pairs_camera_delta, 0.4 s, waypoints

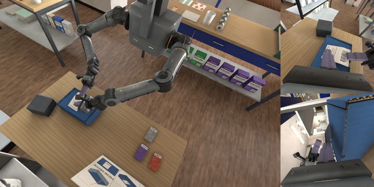R -397 6 932, -19 87 -45, -10 44 89, 0. L -395 68 846, -85 8 52, 26 -80 55, 0. Base. Camera 944, 12 -53 -84

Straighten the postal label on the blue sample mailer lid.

R: position x=-3 y=+8 z=+14 rotation rx=+0.0 ry=+0.0 rz=+0.1 grip=-1 | L: position x=-44 y=-1 z=+32 rotation rx=+0.0 ry=-0.1 rz=-0.1 grip=+1
